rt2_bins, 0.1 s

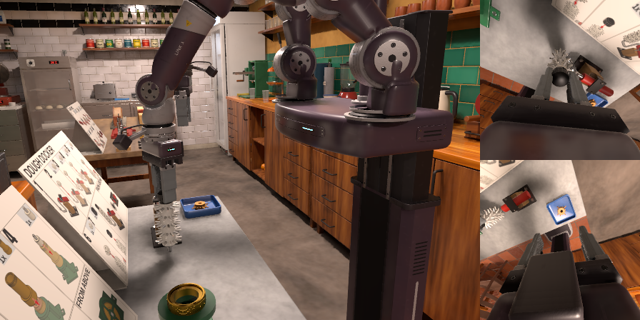R 382 -236 281, 0 1 -100, -25 -97 -1, 73. L 472 23 158, 0 0 -100, 36 -93 0, 31. Base. Camera 519 760 420, -28 -93 -26, -96 29 -3

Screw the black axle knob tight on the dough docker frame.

0 128 128 128 128 128 128 56 128 128 128 128 128 128 63 128 128 128
